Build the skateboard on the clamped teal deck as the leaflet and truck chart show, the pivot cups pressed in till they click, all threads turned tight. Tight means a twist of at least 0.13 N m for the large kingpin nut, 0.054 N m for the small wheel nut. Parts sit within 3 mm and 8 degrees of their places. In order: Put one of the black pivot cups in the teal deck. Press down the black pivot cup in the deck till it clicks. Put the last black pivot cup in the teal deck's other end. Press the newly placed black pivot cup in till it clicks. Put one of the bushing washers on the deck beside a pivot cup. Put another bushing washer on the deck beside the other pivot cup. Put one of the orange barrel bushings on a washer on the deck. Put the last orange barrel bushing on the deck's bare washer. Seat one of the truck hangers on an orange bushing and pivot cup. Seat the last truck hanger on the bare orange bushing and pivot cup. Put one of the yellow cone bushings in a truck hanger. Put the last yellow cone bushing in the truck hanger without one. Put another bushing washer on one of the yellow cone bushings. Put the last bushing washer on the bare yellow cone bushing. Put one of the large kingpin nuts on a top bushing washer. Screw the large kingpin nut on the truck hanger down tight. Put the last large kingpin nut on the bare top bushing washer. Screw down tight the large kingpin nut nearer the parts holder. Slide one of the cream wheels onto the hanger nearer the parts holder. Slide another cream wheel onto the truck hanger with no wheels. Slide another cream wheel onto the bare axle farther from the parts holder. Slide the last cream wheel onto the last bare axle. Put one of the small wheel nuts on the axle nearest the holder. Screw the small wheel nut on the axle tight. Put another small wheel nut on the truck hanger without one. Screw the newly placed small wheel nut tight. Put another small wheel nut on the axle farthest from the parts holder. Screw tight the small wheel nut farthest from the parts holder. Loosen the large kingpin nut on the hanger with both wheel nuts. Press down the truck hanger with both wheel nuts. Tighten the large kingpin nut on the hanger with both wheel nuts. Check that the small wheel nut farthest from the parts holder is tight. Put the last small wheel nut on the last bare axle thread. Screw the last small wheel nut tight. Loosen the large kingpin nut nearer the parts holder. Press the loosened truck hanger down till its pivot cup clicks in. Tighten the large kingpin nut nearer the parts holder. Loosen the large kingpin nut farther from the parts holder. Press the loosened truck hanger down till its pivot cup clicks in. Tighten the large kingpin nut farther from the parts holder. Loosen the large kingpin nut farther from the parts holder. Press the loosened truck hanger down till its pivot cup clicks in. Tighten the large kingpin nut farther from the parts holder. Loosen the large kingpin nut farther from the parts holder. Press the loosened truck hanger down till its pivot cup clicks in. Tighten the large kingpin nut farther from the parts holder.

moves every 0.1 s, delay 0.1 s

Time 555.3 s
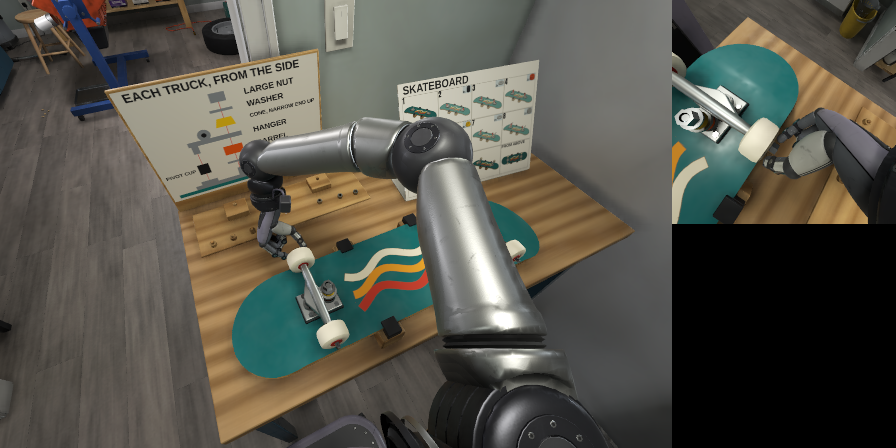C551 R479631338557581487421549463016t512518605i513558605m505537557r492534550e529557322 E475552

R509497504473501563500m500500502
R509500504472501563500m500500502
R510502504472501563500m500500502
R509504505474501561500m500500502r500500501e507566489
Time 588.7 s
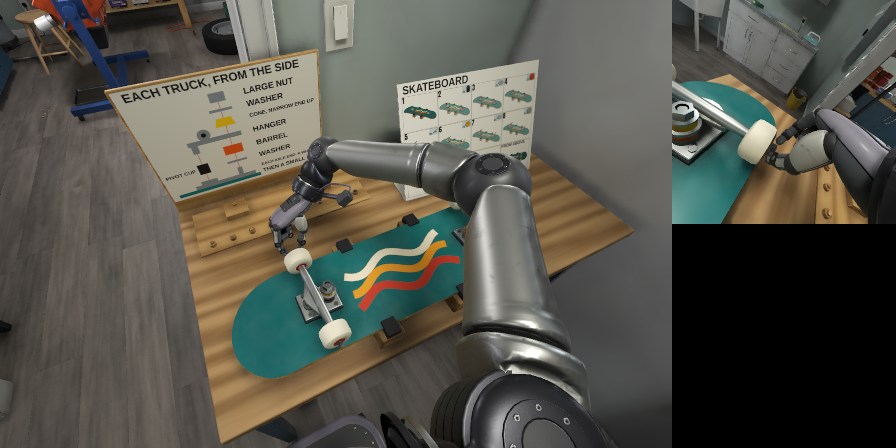C551 R478630338505594465409490459009t512524605i513553605m506537553r491535547e552570322 E475552

R500500500498500504500t500497500m500500505r500500506
Rm499500505r500499505
Rt500501500m499500504r500500504
Rt500501500m500499503
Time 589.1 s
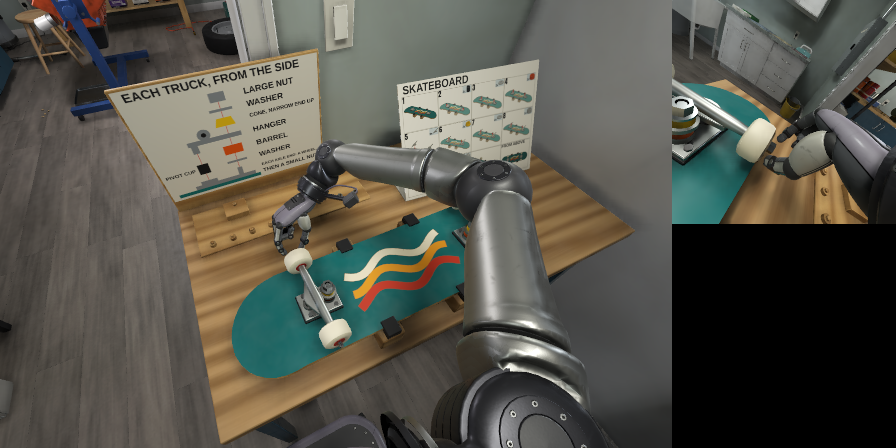C551 R478630338499593462410482460015t512520604i513557605m506537559r491534553e553572322 E475552

Rm500500502
Rr500500501
R500500499
R500501499
R500502499
hold
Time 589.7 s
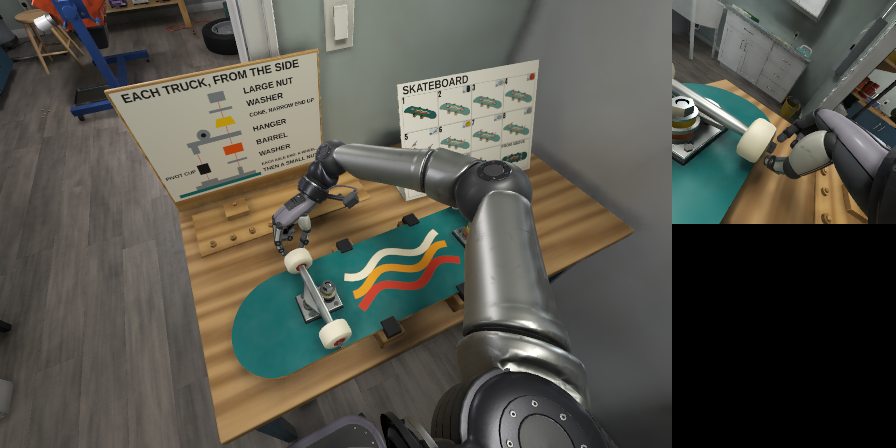C551 R479630338499593462410482460014t513521604i513557605m505537562r491534555e553573322 E475552

hold
hold
hold
R497497503
R495492507
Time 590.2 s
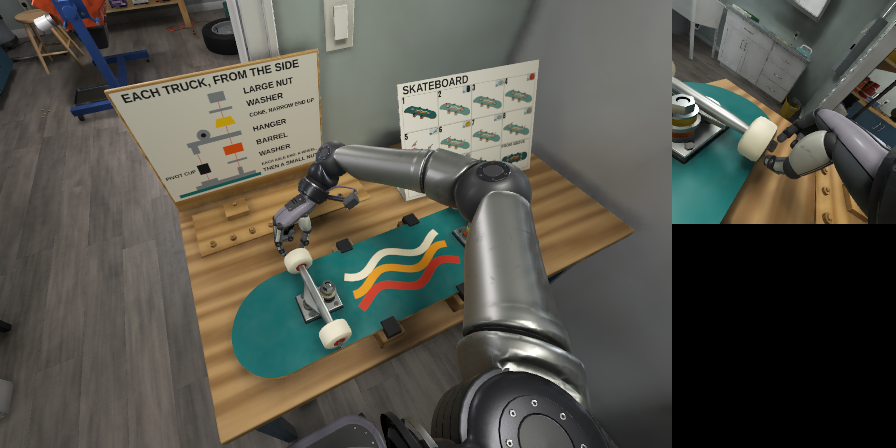C551 R479631338499593462410482460014t513521604i513557605m505537562r491534555e553573322 E475552

R495484509
R495474507
R497464505
R498458502e503487499
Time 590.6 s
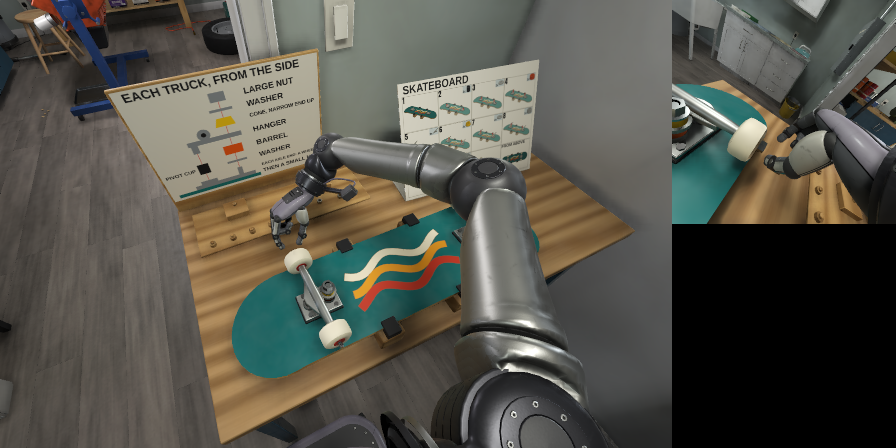C551 R477627341499592462410482460014t513521604i513557605m505537562r491534555e551571322 E475552

R499467500e503491499
Re501495500
hold
hold
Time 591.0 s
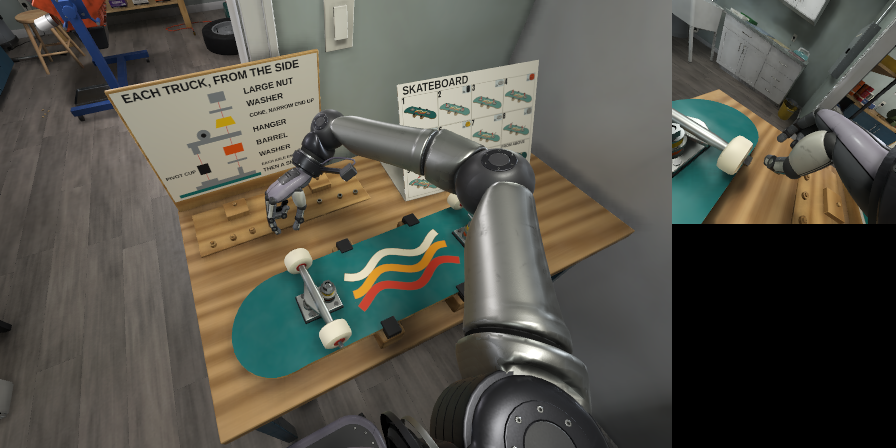C551 R477616342499593462410482460014t513521604i513557605m505537562r491534555e551568322 E475552

hold
hold
B500497500
B501487500
B502472500
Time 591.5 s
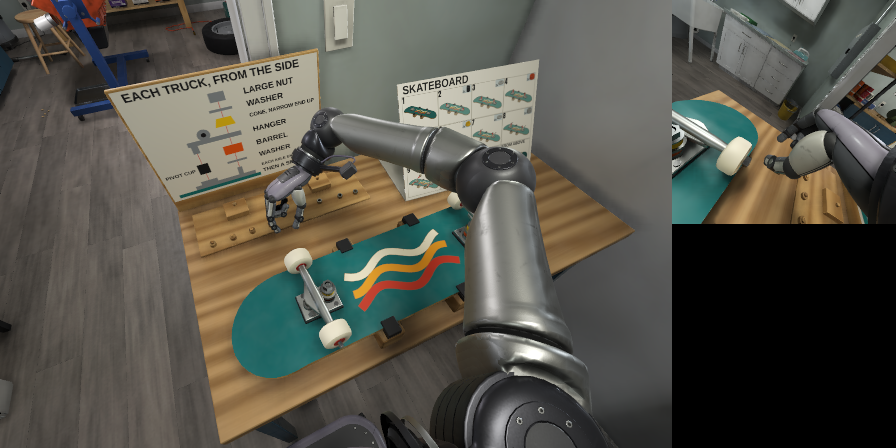C551 R477616342499593462410482460014t513521604i513557605m505537562r491534555e552567322 E475552

B503458500
R505500502 B503447500
B503440500
B504437500
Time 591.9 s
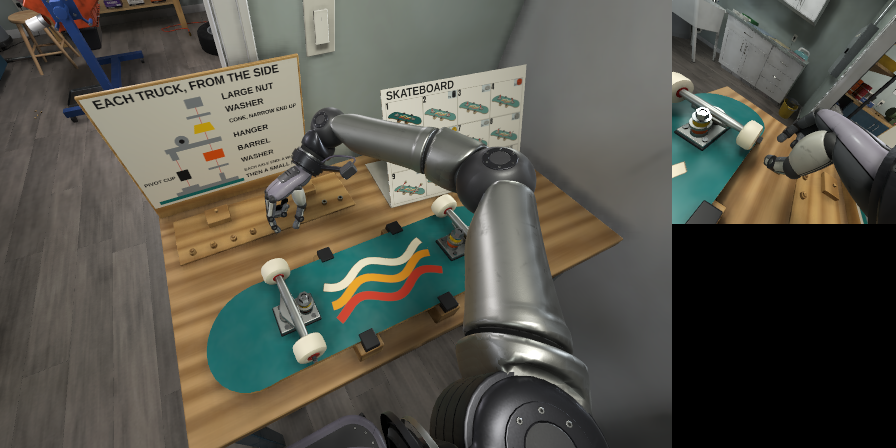C551 R477616342499593462410482460014t513521604i513557605m505537562r491534555e552567322 E475552

B504439500
B503445500
B502454500
B502466500
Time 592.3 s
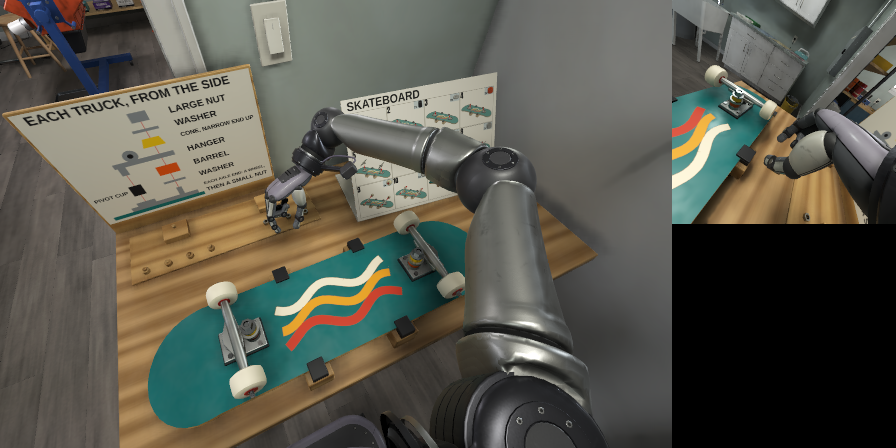C551 R477616341498592462410482460014t513521604i513557605m505537562r491534555e551567321 E475552

B501481500
hold
hold
hold
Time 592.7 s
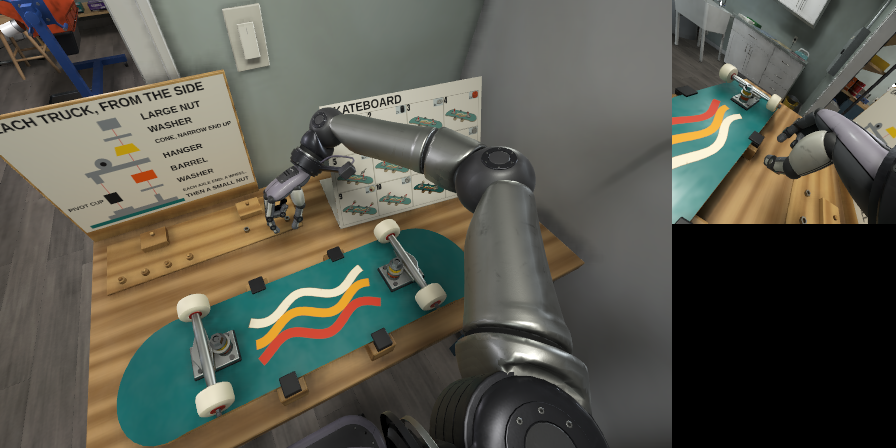C551 R476616341498592462410482460014t513521604i513557605m505537562r491534555e550567321 E475552

hold
hold
hold
hold
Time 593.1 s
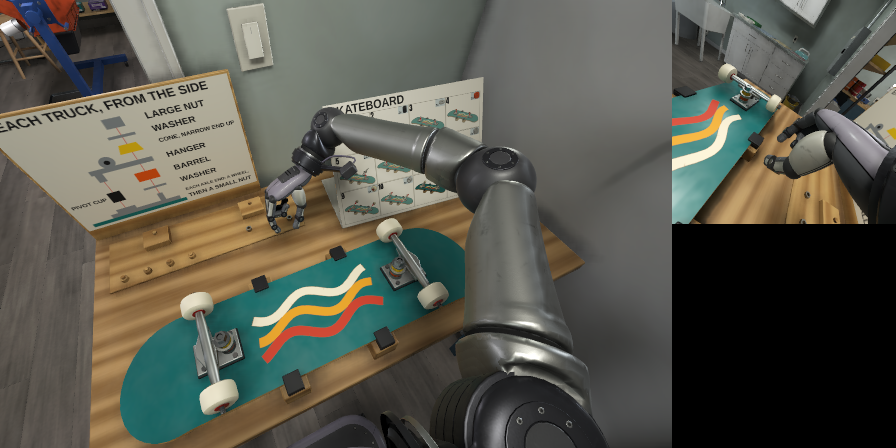C551 R477616342498593462410482460014t513521604i513557605m505537562r491534555e551567322 E475552

hold
hold
hold
R498504503498513502500
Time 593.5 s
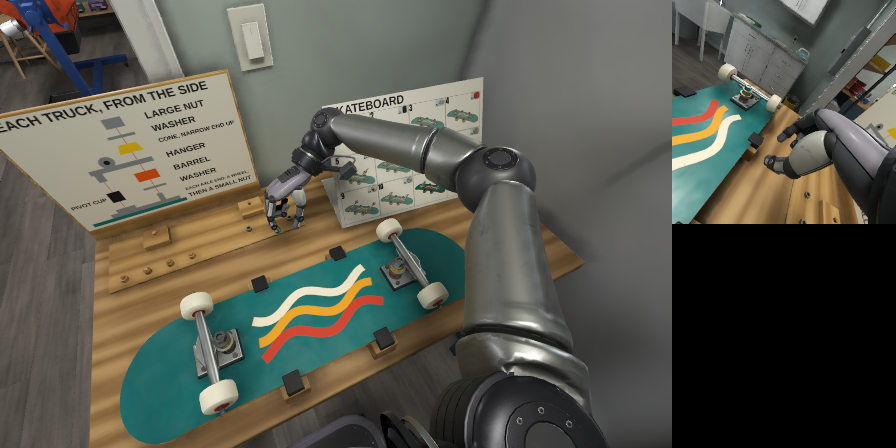C551 R477616342499593462410482460014t513521604i513557605m505537562r491534555e551567322 E475552

R496509508495525503500
R496514511493535505500
R496515512492539506500
R495515512492540506500
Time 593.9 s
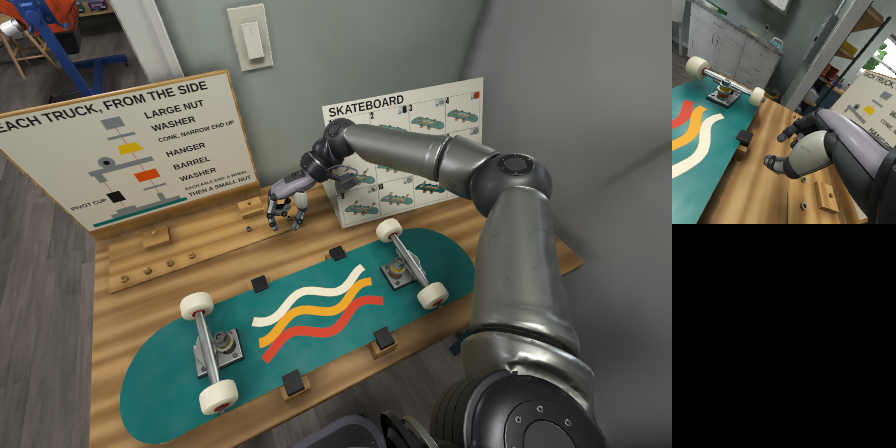C551 R475619344485590459403478487014t513521604i513557605m505537562r491534555e557569321 E475552

R494515512492540506500
R494516512493540506500
R495516511493540506500
R495516511493540506500
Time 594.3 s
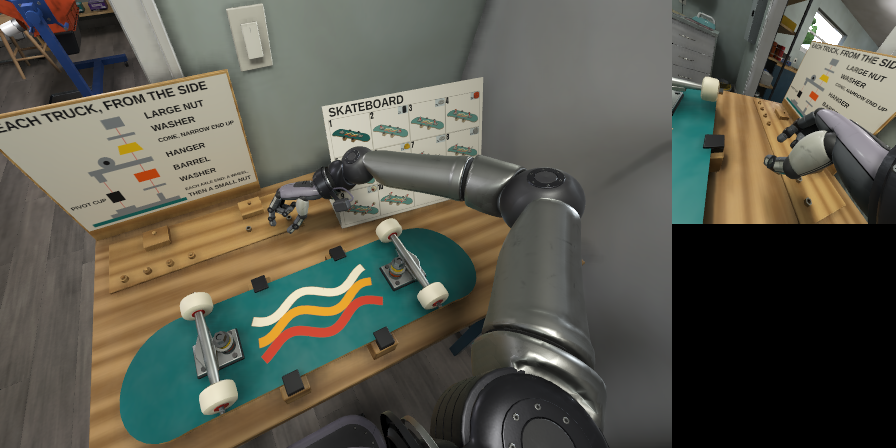C551 R473624349461585464410472533014t513521604i513557605m505537562r491534555e566571317 E475552

R495515511493540506500
R493515511493540506500
R493515511493540506500
R493515510492539506500
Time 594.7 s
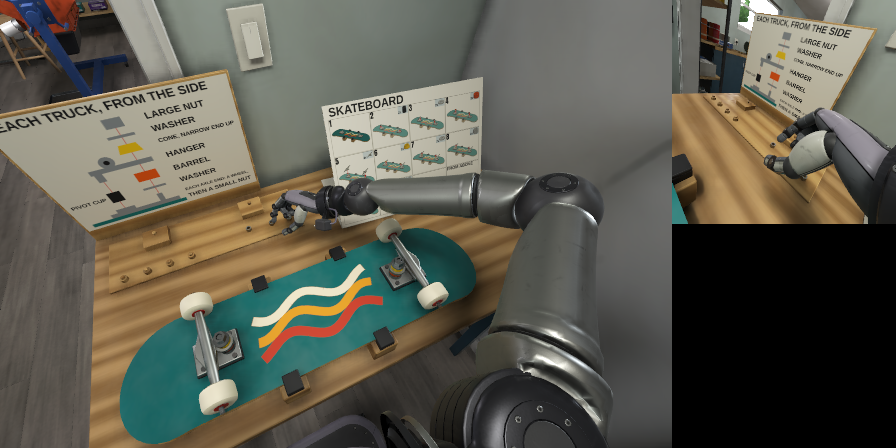C551 R470629353442579479436472571014t513521604i513557605m505537562r491534555e570571315 E475552

R493515511493539506500
R493515511493540505500
R493517510493540505500
R493517510492540505500
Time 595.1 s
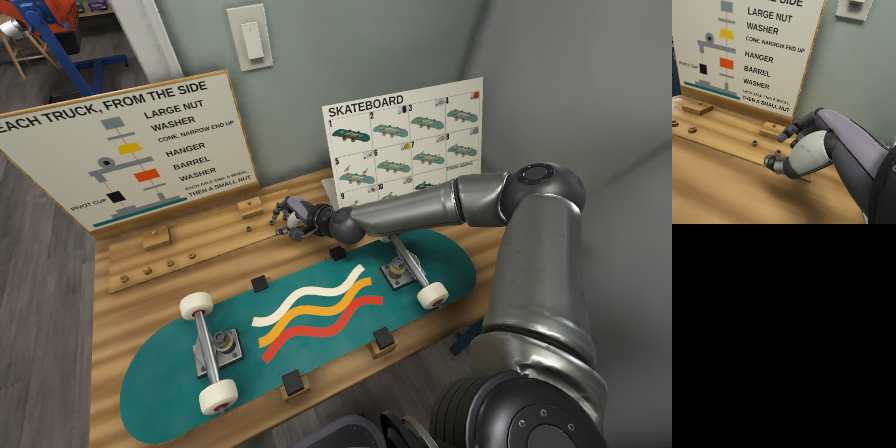C551 R467634358432573501476476594014t513521604i513557605m505537562r491534555e565570317 E475552

R493516510492540505500
R492515510493540505500
R491515510493540505500
R490515510493540505500
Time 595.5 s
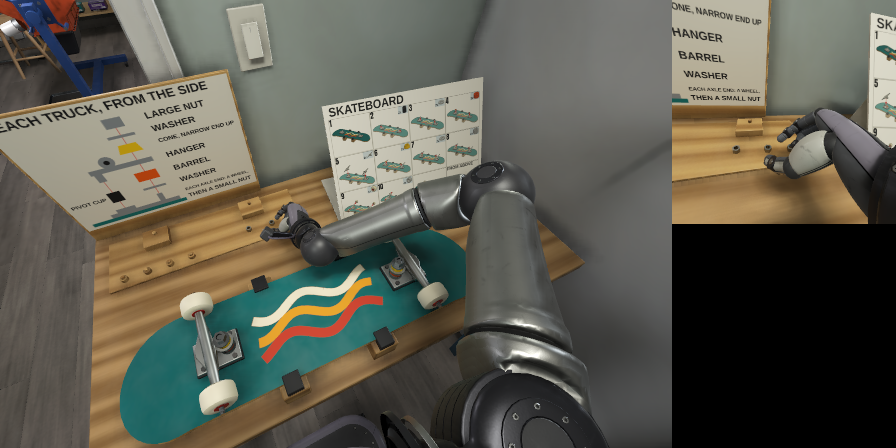C551 R465640362434571525522485597014t513521604i513557605m505537562r491534555e554573322 E475552

R489515510493540505500
R489515510493540505500
R490514509493538505500
R493510506495527503500
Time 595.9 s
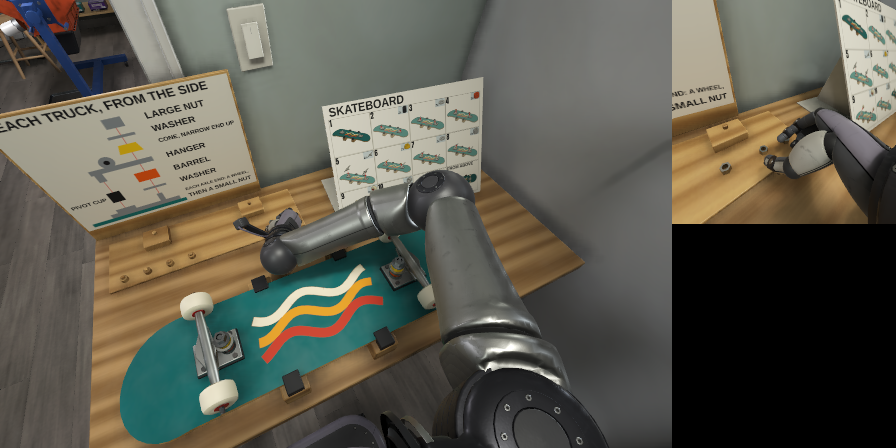C551 R463645367447570547563496578014t513521604i513557605m505537562r491534555e538579324 E475552

R496505502497515502500
hold
hold
hold
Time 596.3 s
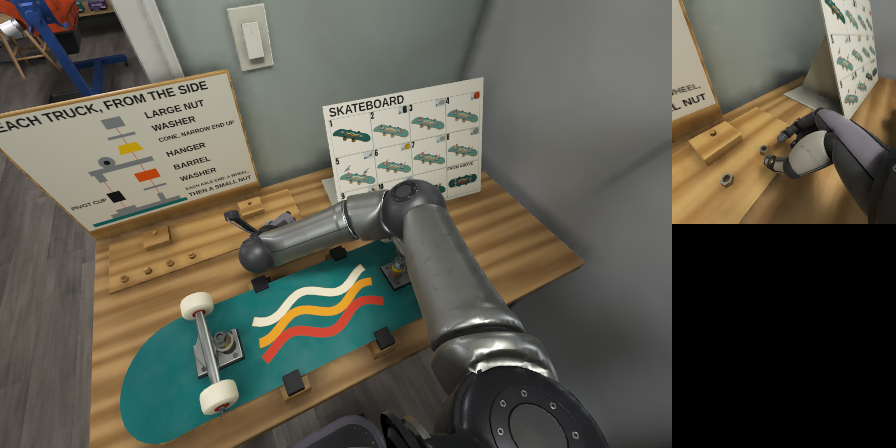C551 R462647368454571554576500565014t513521604i513557605m505537562r491534555e529582323 E475552

R499504505
R499510510
R497513512
R495513510500499500500
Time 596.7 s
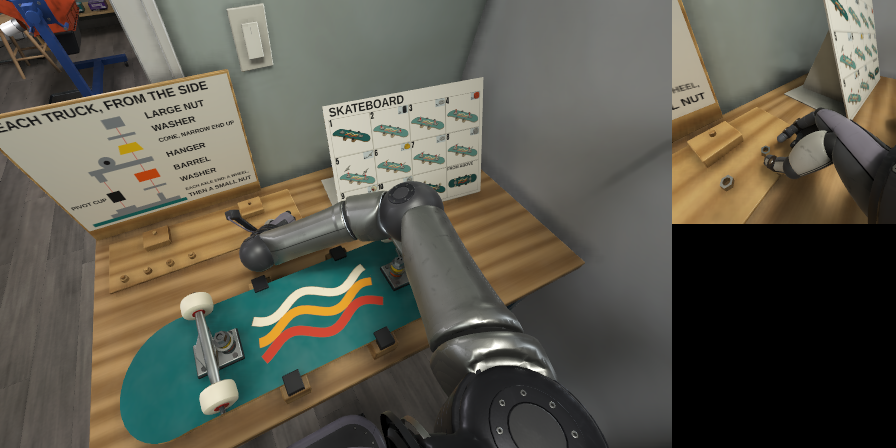C551 R462649370454571554576500565014t513521604i513557605m505537562r491534555e528583323 E475552

R494511509
R493510507
R495506505
R497503502
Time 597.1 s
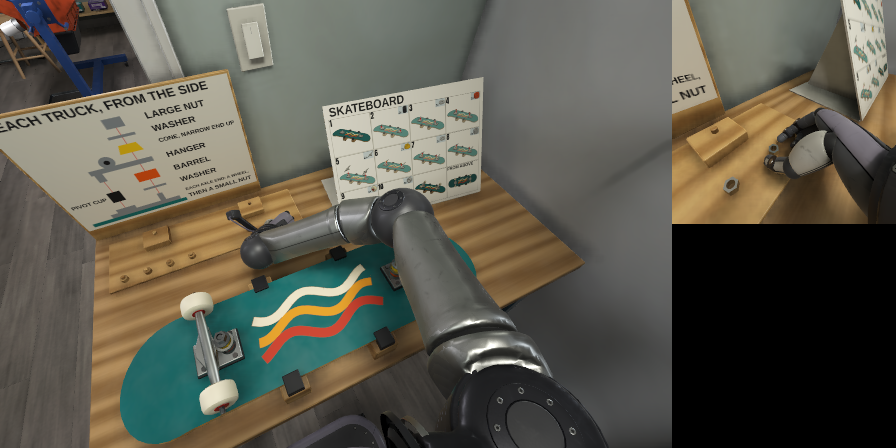C551 R460653373454571553576500565014t513521604i513557605m505537562r491534555e525586322 E475552

hold
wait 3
Rt500503500i500497500
Rt500504500
Ri500497500
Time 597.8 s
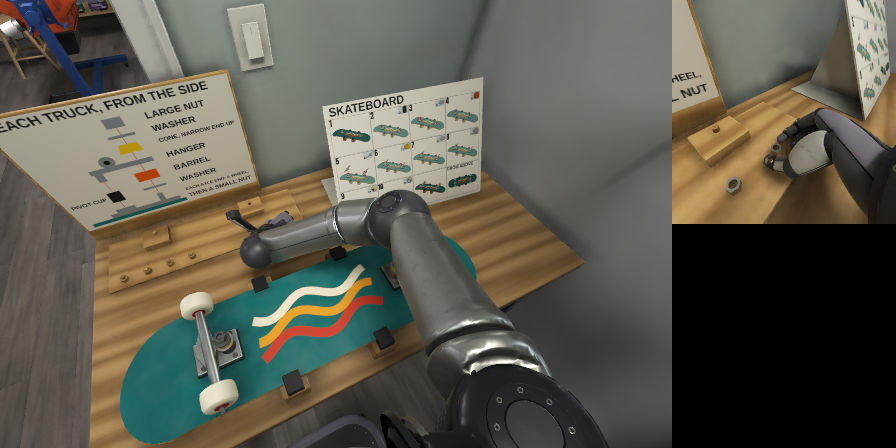C551 R459654374454571553576500565012t513522604i513556605m505537562r491534555e524586322 E475552

Rt499504500i500496500
hold
Rt499503500i500496500
Rt499504500i500496500
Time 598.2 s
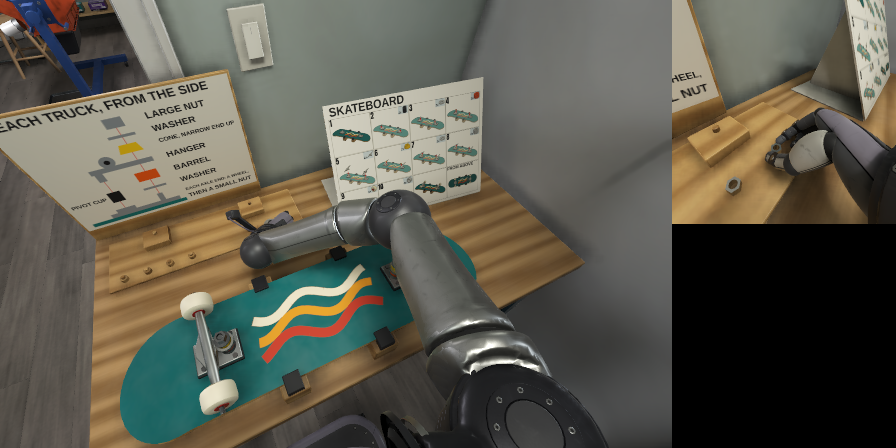C551 R459654374454571553576500565007t513526604i513552605m505537562r491534555e524586322 E475552

Rt499504500i500496500
Rt499504500i500496500
Rt499503499i500497499
Rt500507497i501493497m500500498r500500498
Rt500511496i502489496m500500497
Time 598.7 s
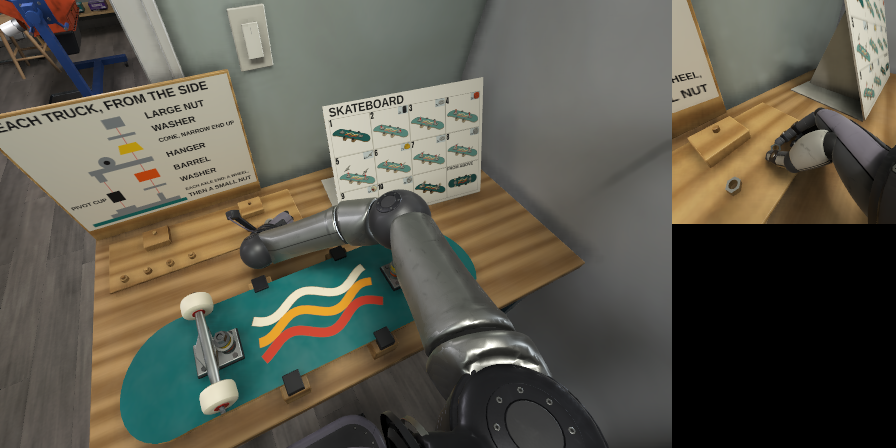C551 R459654374454571553576500565004t513527605i513550606m505537562r491534555e524586322 E475552

Rt500508498i501494498r500500497
R500494499t499504499i500497499m500500497
R500488499m500500497r500500498
R499481500t500504499r500500498
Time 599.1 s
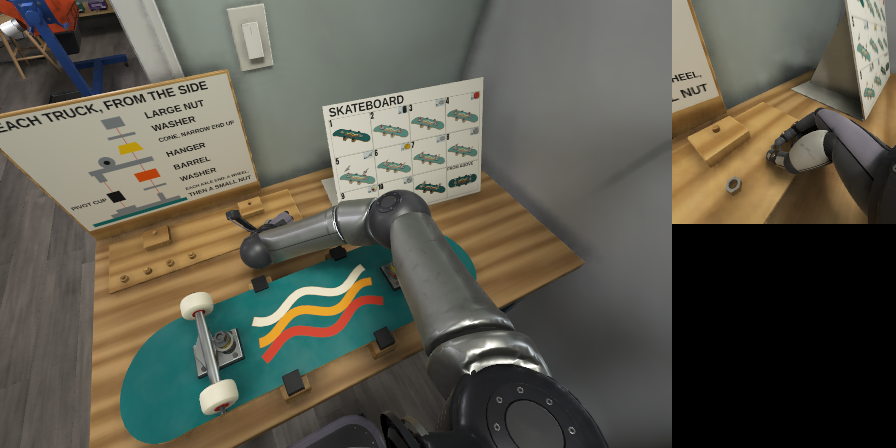C551 R459654374454571553576500565003t513528604i513549605m505537559r491534553e524586322 E475552

R499479499m500500498
R499483499
R500490499
hold
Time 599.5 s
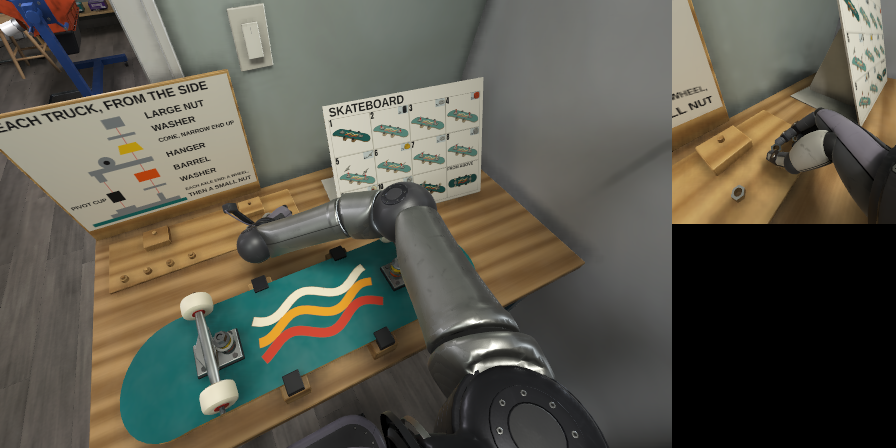C551 R459648374454571553576500565003t513528604i513550605m505537557r491534551e526583323 E475552

hold
hold
R508496499495488498500
R516492499490476497500e545483504
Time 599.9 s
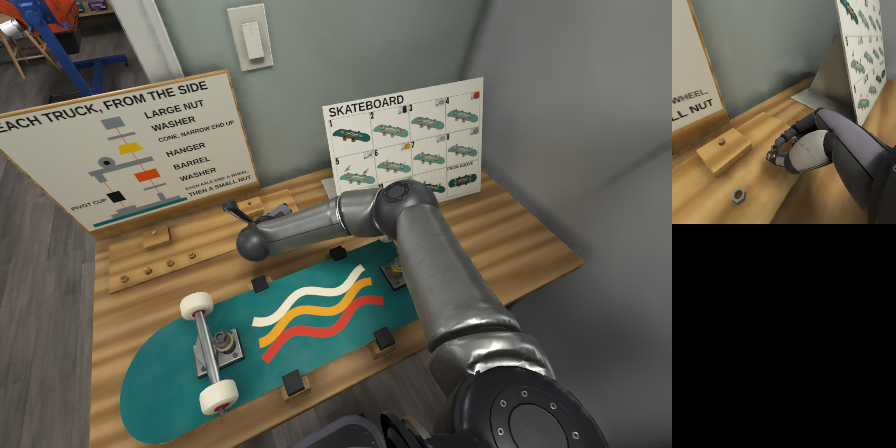C551 R459647374454571553576500565003t513528604i513550605m505537556r491534551e526582323 E475552

R524488499486467495500e560476502
R527487498484464494500t501505498i501495498r500501499
R527486497483464491500t501507498i501494498m500500499
R527486497483464489500t501508498i501493498m500500498r500501498
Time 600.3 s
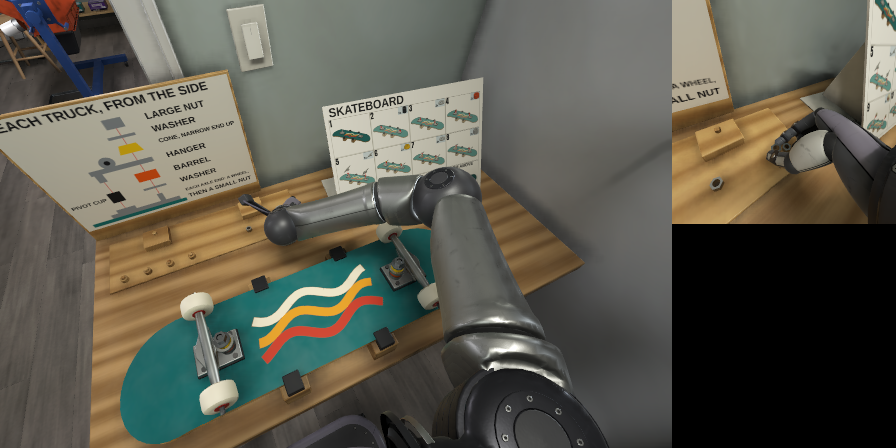C551 R465645373445579528553507585003t513528604i513550605m505537556r491534551e541576324 E475552

R528484497483465487500t501509498i501492498r500501498
R531483497483466486500t501510497i501491497m500500498e522475493
R534481497483468483500i501490497m500501498r500501498e516482494
R536481496482471479500t501511496i502489496
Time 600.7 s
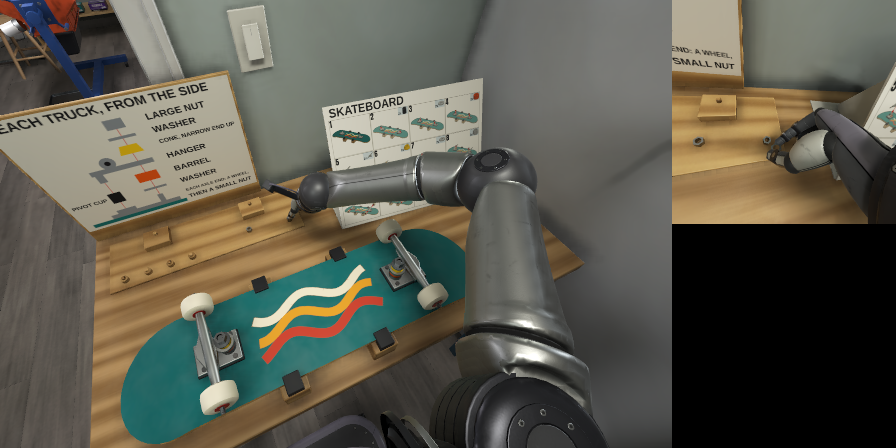C551 R475641371454588490518520596002t513529604i513550605m505537554r491536548e553566322 E475552

R540479493481475475500
R544478491479481472500
R548477490477490470500
R550476490476499469500
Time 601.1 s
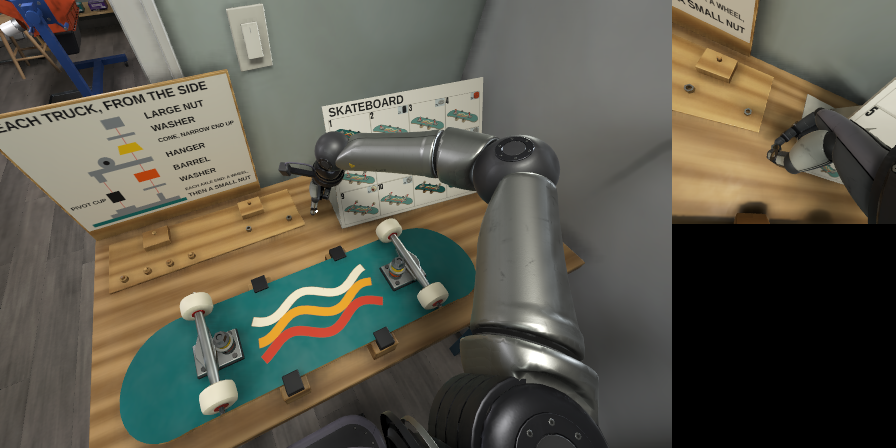C551 R490634369484591462498538592002t513529604i513549605m505538553r491536547e554561320 E475552

R550478490476509471500
R548479491477517473500
R545482492477524477500
R541484493478528481500
